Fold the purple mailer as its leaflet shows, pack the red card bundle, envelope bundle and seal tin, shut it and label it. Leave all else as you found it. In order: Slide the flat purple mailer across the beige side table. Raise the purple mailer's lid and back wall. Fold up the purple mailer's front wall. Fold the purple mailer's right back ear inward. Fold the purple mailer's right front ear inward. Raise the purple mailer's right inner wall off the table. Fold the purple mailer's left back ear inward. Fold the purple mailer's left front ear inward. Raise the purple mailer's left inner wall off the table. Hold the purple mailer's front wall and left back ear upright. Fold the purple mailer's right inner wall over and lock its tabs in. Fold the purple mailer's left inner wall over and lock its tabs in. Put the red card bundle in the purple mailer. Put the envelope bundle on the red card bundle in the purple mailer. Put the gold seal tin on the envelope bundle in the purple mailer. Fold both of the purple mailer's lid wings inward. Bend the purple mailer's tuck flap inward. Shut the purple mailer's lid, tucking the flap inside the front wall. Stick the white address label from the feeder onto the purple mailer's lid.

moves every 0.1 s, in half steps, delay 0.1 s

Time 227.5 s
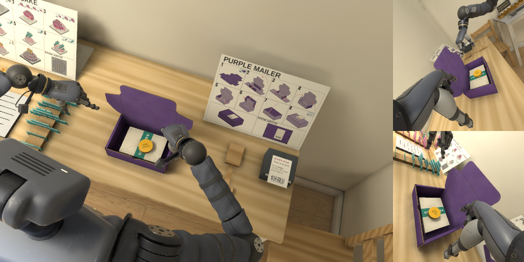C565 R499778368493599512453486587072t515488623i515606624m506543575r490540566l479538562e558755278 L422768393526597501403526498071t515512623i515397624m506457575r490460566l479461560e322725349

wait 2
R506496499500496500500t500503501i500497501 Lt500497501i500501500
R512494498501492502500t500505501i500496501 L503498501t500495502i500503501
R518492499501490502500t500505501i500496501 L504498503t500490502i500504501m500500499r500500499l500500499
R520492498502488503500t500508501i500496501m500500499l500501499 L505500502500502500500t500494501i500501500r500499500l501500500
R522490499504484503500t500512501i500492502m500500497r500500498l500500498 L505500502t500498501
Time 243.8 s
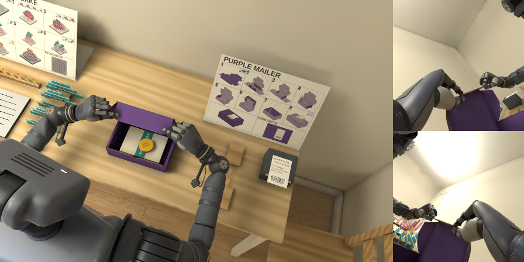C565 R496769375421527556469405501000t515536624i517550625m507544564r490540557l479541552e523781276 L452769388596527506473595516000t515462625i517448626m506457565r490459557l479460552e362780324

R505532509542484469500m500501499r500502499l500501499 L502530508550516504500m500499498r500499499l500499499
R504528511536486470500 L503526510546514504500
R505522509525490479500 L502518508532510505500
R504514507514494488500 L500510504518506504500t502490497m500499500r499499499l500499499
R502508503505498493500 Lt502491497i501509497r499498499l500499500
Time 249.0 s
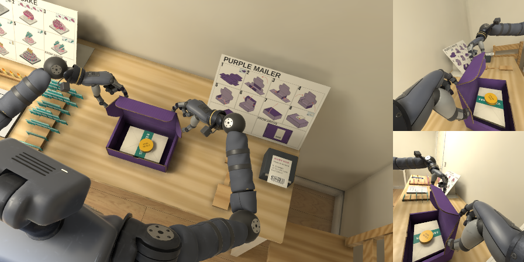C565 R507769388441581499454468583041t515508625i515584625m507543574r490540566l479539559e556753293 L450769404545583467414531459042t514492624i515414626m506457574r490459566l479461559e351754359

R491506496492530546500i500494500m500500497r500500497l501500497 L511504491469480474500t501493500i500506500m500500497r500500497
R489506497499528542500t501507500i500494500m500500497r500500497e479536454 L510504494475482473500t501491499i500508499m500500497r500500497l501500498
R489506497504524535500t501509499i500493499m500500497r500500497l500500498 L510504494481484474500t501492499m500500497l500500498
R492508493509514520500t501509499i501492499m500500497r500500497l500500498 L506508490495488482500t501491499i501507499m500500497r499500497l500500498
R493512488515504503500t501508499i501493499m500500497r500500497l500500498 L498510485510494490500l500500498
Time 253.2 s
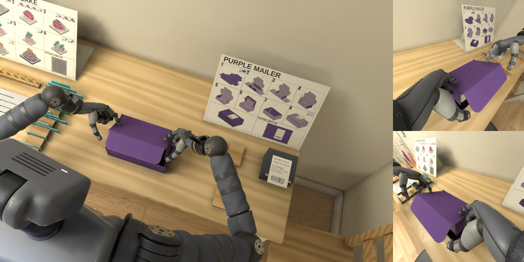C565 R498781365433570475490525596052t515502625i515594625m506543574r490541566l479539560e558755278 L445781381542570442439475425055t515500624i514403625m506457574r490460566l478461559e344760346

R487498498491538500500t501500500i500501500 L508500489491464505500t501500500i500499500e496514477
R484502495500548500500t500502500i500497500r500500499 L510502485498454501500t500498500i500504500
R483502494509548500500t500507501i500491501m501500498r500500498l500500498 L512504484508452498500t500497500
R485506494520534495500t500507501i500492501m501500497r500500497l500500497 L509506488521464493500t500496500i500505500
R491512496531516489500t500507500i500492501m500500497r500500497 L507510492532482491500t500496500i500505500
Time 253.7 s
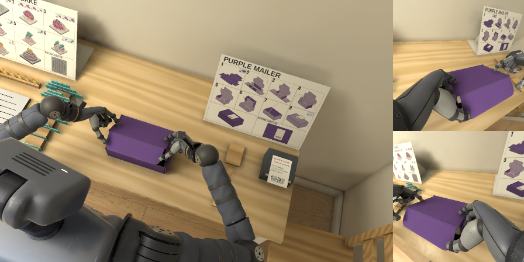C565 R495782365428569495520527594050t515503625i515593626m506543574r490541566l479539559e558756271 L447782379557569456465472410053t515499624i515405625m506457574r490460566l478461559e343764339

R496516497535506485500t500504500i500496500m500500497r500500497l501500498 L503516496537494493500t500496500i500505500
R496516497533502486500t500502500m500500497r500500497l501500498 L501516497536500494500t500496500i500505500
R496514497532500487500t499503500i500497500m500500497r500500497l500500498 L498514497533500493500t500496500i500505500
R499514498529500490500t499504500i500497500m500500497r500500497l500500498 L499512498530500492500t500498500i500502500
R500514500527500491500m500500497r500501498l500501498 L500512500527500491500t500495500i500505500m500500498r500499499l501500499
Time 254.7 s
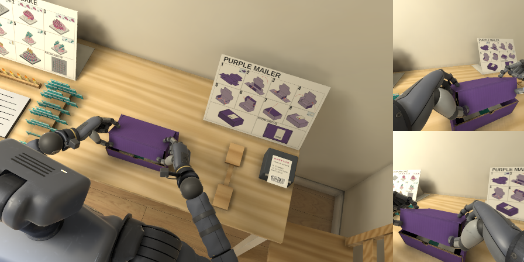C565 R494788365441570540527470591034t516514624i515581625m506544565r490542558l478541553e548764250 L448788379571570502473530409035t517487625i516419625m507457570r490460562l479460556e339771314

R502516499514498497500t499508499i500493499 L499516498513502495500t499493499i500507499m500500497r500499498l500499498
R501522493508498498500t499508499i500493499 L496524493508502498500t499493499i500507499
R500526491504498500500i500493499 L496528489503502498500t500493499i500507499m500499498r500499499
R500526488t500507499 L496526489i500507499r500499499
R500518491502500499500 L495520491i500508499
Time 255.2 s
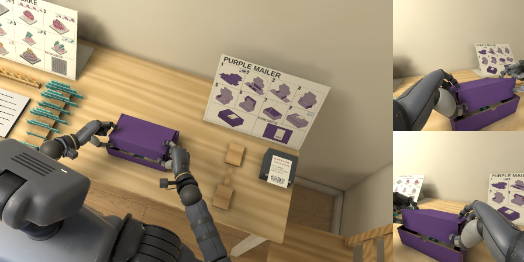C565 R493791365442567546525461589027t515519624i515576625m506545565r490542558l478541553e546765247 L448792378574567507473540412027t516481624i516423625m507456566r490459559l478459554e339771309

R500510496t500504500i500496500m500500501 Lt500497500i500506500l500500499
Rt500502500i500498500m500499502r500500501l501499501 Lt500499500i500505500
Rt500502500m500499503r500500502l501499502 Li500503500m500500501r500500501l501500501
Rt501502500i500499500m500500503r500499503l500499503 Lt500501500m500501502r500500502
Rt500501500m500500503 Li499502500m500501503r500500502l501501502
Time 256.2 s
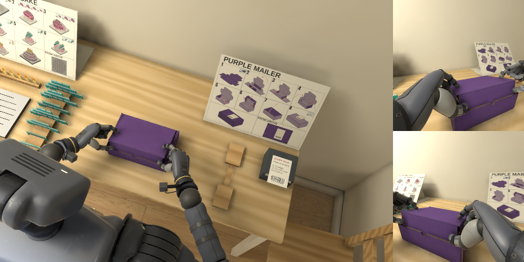C565 R493794363441567546525461589027t516518625i515577625m506544571r490541563l479540557e547764247 L447794377574567506472539412028t516482624i515423626m506456570r490459563l479461556e338770310

R499496503462492506500t500498500i500501500 L497496504466508517500t500502500i500499500m500500498
R498496501459494500500t500497500i500502500 L499498503465506524500
R496500497457496490500 L503500498469506531500
R495508498457496481500 L504508495476504539500
R494514501462494478500i500499500m500500501r500500501l500500501 L505514497479504540500
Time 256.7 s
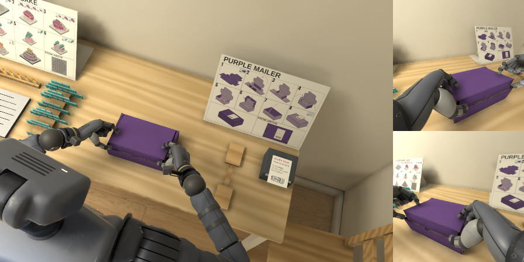C565 R493794363440577521520490597031t516516625i515579626m506544570r490541562l478540556e556758258 L447794376562577484464510407030t516484624i515420626m507457569r490459561l478461555e336765326

R495516503467494482500i500498500 L506516499480504534500
R497514504470496487500 L504514500481506527500e534498552
R497510502473496492500 L503512501482504521500i500503500e529496543
R498500501483494494500 L501502502487506514500
R501484502494492497500i500499500 L498488501497508506500t499500500m500500503r500500502l500500502
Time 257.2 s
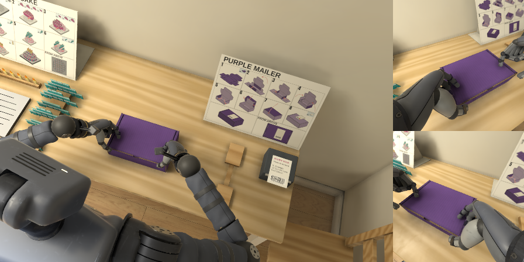C565 R492798362451587493516517597031t516515625i515578626m506544571r490541563l478540557e556759273 L447797376537587468461483409030t516484624i515420626m507457569r490459561l478461555e345766339

R507466501505488497500m500500501r500500501l501500501 L494466501505514502500m500500506
R512450498511480496500t499501500i500499500m500500503r500499503l501499503 L490448506511520499500i500502499r500500504l501500504
R526440497519464489500t499503500i500497500l501499502 L477438516522538499500t500497500i500504499m500500502l501500502
R545438498528446480500t500508499i501492499m500500499r500500499l501500499 L458436524538560502500t501492499i501508499m500500498r500500499l500500499
R558442497534434474500t500502500i500498500m500500501r500500501l501500500 L446440530546570504500t500498500i500501500m499500500r500500501l500500501
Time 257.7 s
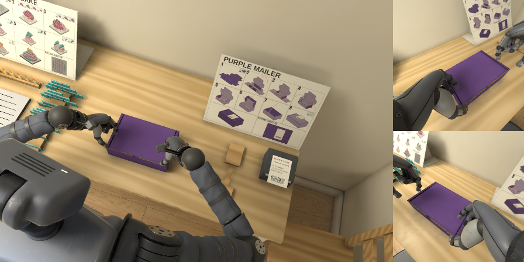C565 R495788362458590490500511599029t515516625i515576626m506544573r490540565l479539559e560753276 L444788377529590468446488417028t515483624i515424625m507457574r490459565l479461559e342759345

R562450495534432471500t500506499i500494499m500500499r500500499l500500499 L444448531547568501500t500495500i500505500m500500499r500500499l500500499
R548464496528448477500t500499500i499502500m500500502r500500501l500500501 L458464524535550501500t499502501i499497501m500500502r500500502l500500501
R527480499516470488500l500500501 L479482512517526502500m500500501l500500501
R512494500507488496500 Li500497500
Rr500500501 Lt500501500
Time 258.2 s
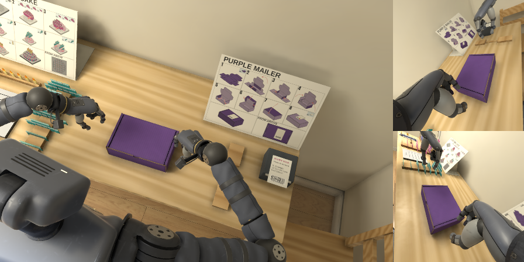C565 R509777361480598499454492588022t515521624i515573625m506544574r490540565l479539559e569739272 L433777384516598489413509452023t515480625i515426626m506457574r491460566l479461559e331744348

R500500500 L500502500500500500500
hold
hold
R524498486500490484500t500503500i500497500m500500499r500500499
R562496467499474457500t500507499i501493499m500500497r500500497l500500498
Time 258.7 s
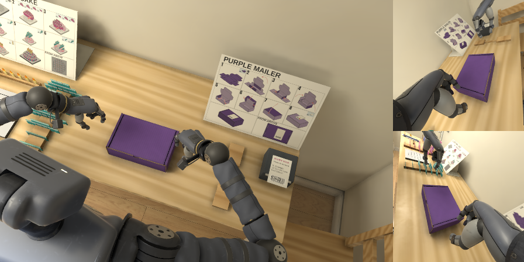C565 R509777361481598500453491588024t515520624i515574625m506544574r490540566l479539560e569739271 L433777384516598489412509453024t515481625i515426625m506457574r491459566l479461560e331744348

R595492449498462435500t500501500i500499500m499500500r500501500l501500500
R615492435497454421500t500505499i500495499m500500499r500500499l500500499
R625492432498450419500t500500501i500500501m500500502r500500501l500500501
R629496432497446421500t500504500i500495500m500500499r500500499l500500499
R627500440497446433500t500499500i500500501m500500501r500500501l500500501
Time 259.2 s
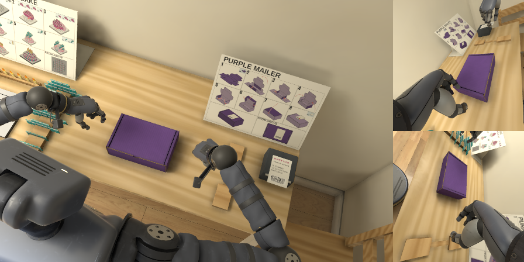C565 R536775348537593502430527567016t515525624i515569625m506543573r490540565l479539559e574724263 L433777384516598489412508453024t515481625i515426625m506457574r491459566l479461560e331744348

R623502449495448450500t500499500m500500501
R622504456492450461500
R624508460490450466500
R620512464489450472500
R614512466487448473500
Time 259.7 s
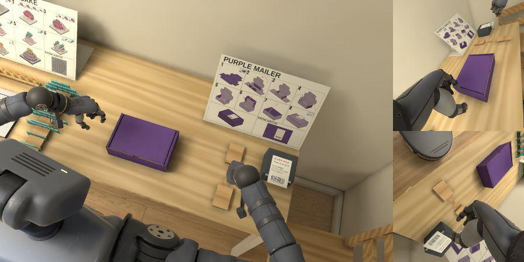C565 R571775336569568525427562529016t515525624i515569626m506543574r490540566l478539560e574704246 L433777384516598489412509453024t515481625i515426625m506457574r491459566l479461560e331744348

R593514473489448472500
R567520481489446472500
R541532491490442471500
R525548500490436466500i500499500
R517562509493434463500t500502500i500496499
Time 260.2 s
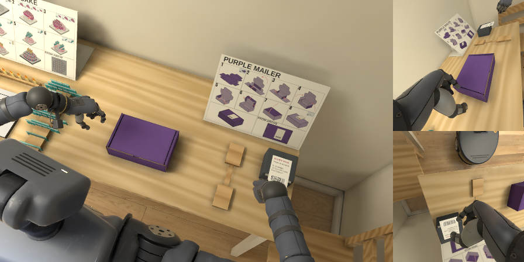C565 R593780331565555553442580489016t515525624i515569626m506543574r490540566l478539560e572696242 L433777384516598489412509453024t515481625i515426625m506457574r491459566l479461560e331744348

R514572513494434464500t500506499i500492498m500500498r500500498l501501498
R510560513495448471500t500501500i500498499m500501500r500500501l501500500
R505538509496468481500t500504499i500496499m500500499r500500499l500500499
R502518503498484492500t500498501i500504501m500500501r500500501l500500501
Rm500500501
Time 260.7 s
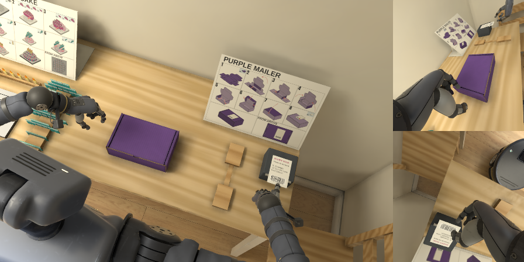C565 R595794334546542578478591464011t515528624i516564624m506544573r490540565l479539559e573703245 L433777384516598489412508453024t515481625i515426625m506457574r491459566l479461560e331744348

hold
Ri499501500
hold
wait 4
R501500502
hold
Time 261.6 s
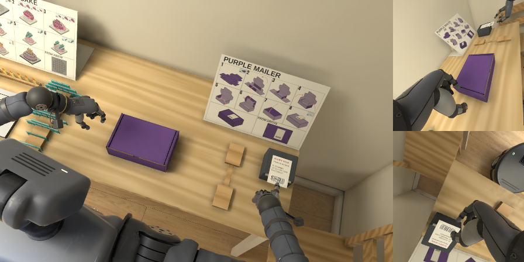C565 R595795334544542579479591463014t515526625i515567625m506544574r490540566l479539559e573704246 L433777384516598489412509453024t515481625i515426625m506457574r491459566l479461560e331744348

hold
R501500502
R510510513
R518518524t500502500
R522522531t500501500i500499500
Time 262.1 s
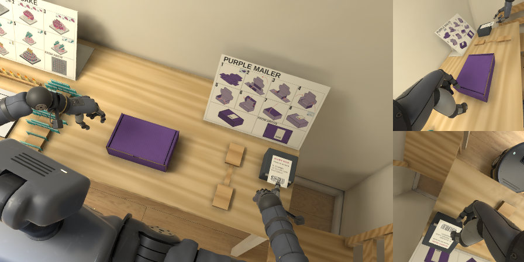C565 R597796336544542579479591463014t515526625i515567625m506544574r490540566l479539560e573705246 L432777384516598489412509453024t515481625i515426625m506457574r491459566l479461560e331744348

R522518531502502499500t500501500i500501500
R516512523t500505499i500496499m500500499r500500499l500500499
R508508514t500501500i500499500m500500501r499500500l500499500
R502504508t500504499i500497500m500500499r500500499l501500500
Rt500507498i501494499m500500497r500500498l500501498
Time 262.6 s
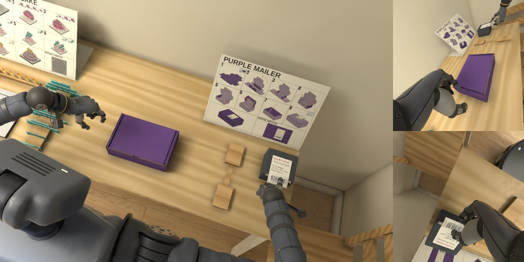C565 R601800343545542579479591464010t515530624i515565625m506544574r490540565l479539559e574715250 L433777384516598489412509453024t515481625i515426625m506457574r491459566l479461560e331744348

Rt500498500i500500501m500500501r500500501l500500501
Rt500496501i500502501m500500502l500500501
hold
hold
Rt500504500i500495500
Rt500505500i500494500
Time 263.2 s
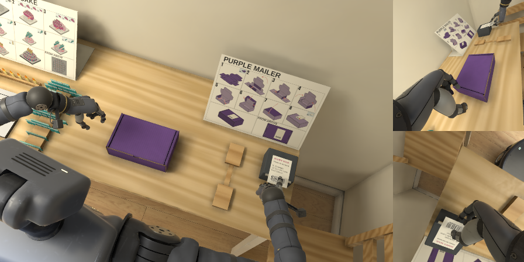C565 R601800343545542579479591464010t515529624i516565626m507544574r490540566l479539560e574715250 L433777384516598489412508453024t515481625i515426625m506457574r491459566l479461560e331744348

Rt500505500i500493500
Rt500504500i501493500
Rt500504500i501493500
Rt500504500i501493499
Rt500504500
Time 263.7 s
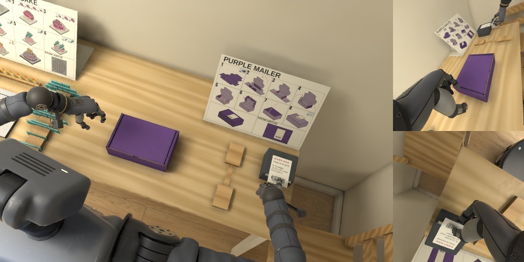C565 R601800343545542579479591464000t515536624i516554626m506544574r490540566l479539560e574715250 L433777384516598489412509453024t515481625i515426625m506457574r491459566l479461560e331744348

Rt499504500
Rt500501499
Rt500505498i501494498m500500498r500500498l500500499
Rt501508497i502490497m500500497r500500497l501500497
Rm500500497r500500497
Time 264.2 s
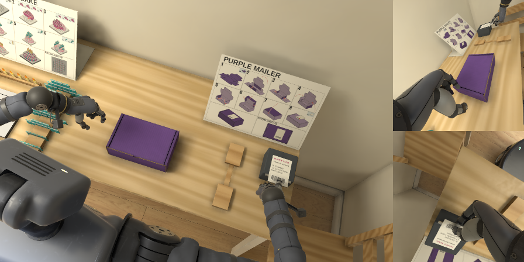C565 R601800343545542579479591464000t515538624i517551625m506544573r490540565l479539559e574715250 L433777384516598489412508453024t515481625i515426625m506457574r491459566l479461560e331744348

Rm500500497r500500497l501500497
Rm500500497r500500497
Rt501509497m500500497r500500497l500500498
R501498497t500508498i500494498m500500497r500500497l500500498
R500492496t500507498m500500497l500501498
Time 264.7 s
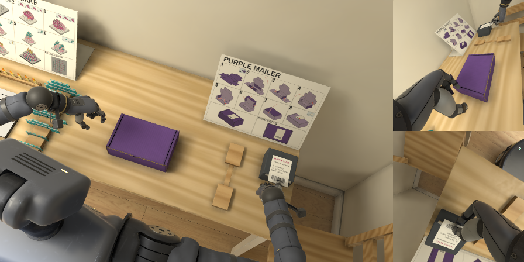C565 R601800343545542579479591464000t515538624i517550625m507544568r490540560l479539554e574715250 L433777384516598489412508453024t515481625i515426625m506457574r491459566l479461560e331744348

R498484492m500500497r500501498l500501498
R497468486t501506498i501495498m500501498
R494452478r500502499l500501499
R492426470
R488408463i500498499
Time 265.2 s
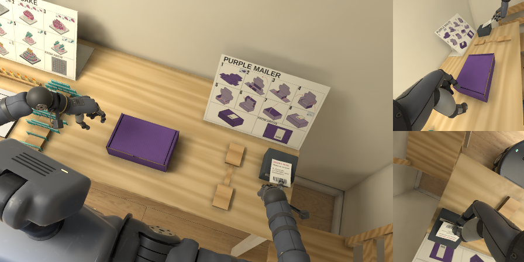C565 R600792339545542579479591464000t515537624i517548624m507545565r490541558l478541552e574708247 L433777384516598489412508453024t515481625i515426625m506457574r491459566l479461560e331744348

R485414469m500500501l501500501e483424461
R479438482
R455466505i500499500
R422486525502498499500r500500501
R385496544503498498500
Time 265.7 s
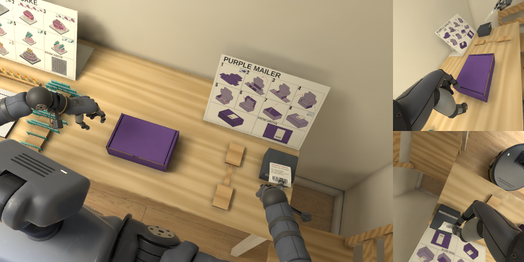C565 R592776335545542579480591464000t515538624i517549625m506545566r490542558l479541553e571693240 L433777384516598489412509453024t515481625i515426625m506457574r491459566l479461560e331744349

R360498554503498498500
R349496558503500498500
R352498558503500498500
R362500557e499632597
R374500553
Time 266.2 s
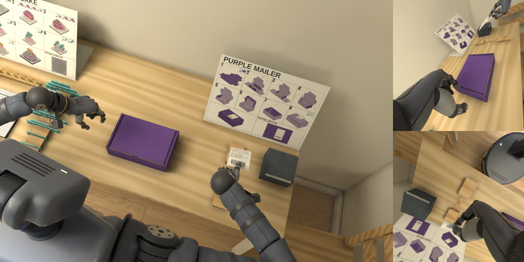C565 R555775349544538581481592466000t515538624i517550625m506545566r490542559l479541553e574715252 L433777384516598489412509453024t515481625i515426625m506457574r491459566l479461560e331744349

R375500552
R374504550500500500500
R376504549
R378504548 Lt500499500
R378506544 L503500501500502500500i500501500
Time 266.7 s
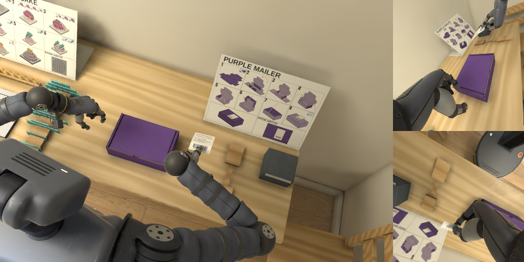C565 R519775364545538581482592467000t515538624i517550625m506545566r490542559l479541553e560749290 L433777384516598489412508453024t515481625i515426625m506457574r491459566l479461560e331744349

R377508542 L508502502502506499500i500499500
R375512539 L521506509504514500500t500494499i500504500m500500499r500500499l500500499
R378516537 L535508517507522501500t500499500i500502500m500499500r499500500l501500500
R395522529 L550512524508532502500t500496500i500503500r500500499
R418524521 L561516527510540501500t500501500m500500501r500500501
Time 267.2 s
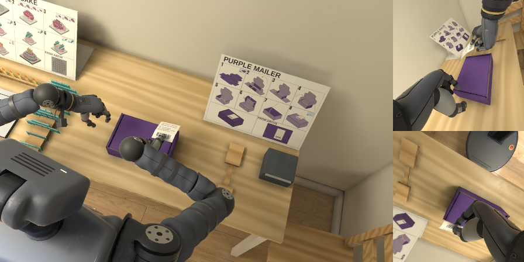C565 R490778373545538581482592467000t515538624i517550625m506545566r490542559l479541553e539758311 L438779387514599491407510464020t515477624i515428625m506456574r490460566l479461559e335747352

R442530507t502506498i500496498 L569516528512544500500t500496499i500504499m500500499r500500499l500500499
R459534496 L570516530513546502500t500501500i500499500m500500501r499500500l499500500
R473536488e478522489 L567516529513544502500t500496500i500503500m500500499r500500499l500500499
R480538486i500498499 L560514526510540501500t500500501i500501501m500500501r500500501l500500501
R488540484 L549512521509532500500t500497500i500503500m500500499r501500500l501500500
